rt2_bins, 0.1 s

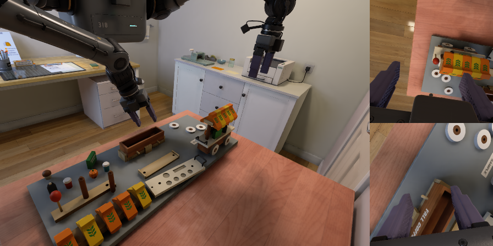R 323 -57 107, 21 36 -91, 67 63 40, 58. L 604 237 331, 0 0 -100, 0 -100 0, 94. Base. Camera 839 -454 486, -54 67 -51, 74 66 9

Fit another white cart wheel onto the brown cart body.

0 128 137 127 141 138 114 97 128 128 128 128 128 128 0 128 128 128
